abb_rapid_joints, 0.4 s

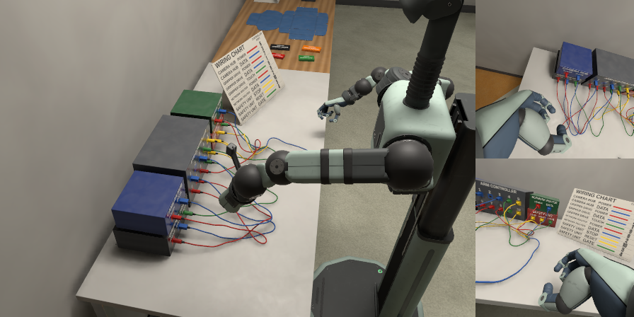R joints 114 142 62 126 50 -4 -76, 269 -402 898, 19 53 -83, 94 -35 -1, 14, tips 14 20 91, 14 58 91, 6 36 62, -8 34 55. L joints 167 46 1 97 21 -52 23, 475 317 1151, -11 -84 -53, -64 -35 69, 15, tips 14 -20 91, 14 -59 92, 5 -37 62, -8 -34 55. Torso joints 763. Base. Camera 312 1018 1867, 17 -74 -65, -98 -22 -1
T_ROB_R: MoveAbsJ [114.1,142.2,61.6,126.3,49.5,-3.7,-76.3], vmax, fine, tool0;
T_ROB_R: g_MoveTo 14.4;
T_ROB_R: Set_thumb [14.2,20.5,90.9];
T_ROB_R: Set_index [14.1,58.5,91.5];
T_ROB_R: Set_middle [5.6,36.5,61.8];
T_ROB_R: Set_ring [-8.4,33.6,55.4];
T_ROB_L: MoveAbsJ [167.4,46.1,0.6,97.0,21.2,-52.0,22.9], vmax, fine, tool0;
T_ROB_L: g_MoveTo 15.0;
T_ROB_L: Set_thumb [14.3,-20.1,90.6];
T_ROB_L: Set_index [14.1,-58.6,91.6];
T_ROB_L: Set_middle [5.4,-36.8,62.2];
T_ROB_L: Set_ring [-8.2,-33.8,55.4];
Set_torso [763.2];
Set_base [0.0,0.0,0.0];

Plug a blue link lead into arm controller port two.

T_ROB_R: MoveAbsJ [114.0,142.3,61.7,126.3,49.5,-3.8,-76.3], vmax, fine, tool0;
T_ROB_R: g_MoveTo 14.5;
T_ROB_R: Set_thumb [14.2,20.4,90.9];
T_ROB_R: Set_index [13.7,59.2,91.5];
T_ROB_R: Set_middle [5.6,36.4,61.9];
T_ROB_R: Set_ring [-8.4,33.4,55.3];
T_ROB_L: MoveAbsJ [167.5,46.1,0.6,97.2,21.2,-52.0,22.9], vmax, fine, tool0;
T_ROB_L: g_MoveTo 15.6;
T_ROB_L: Set_thumb [14.1,-19.6,90.4];
T_ROB_L: Set_middle [4.7,-36.7,62.6];
T_ROB_L: Set_ring [-8.3,-33.3,55.6];
Set_base [-2.6,113.0,0.0];
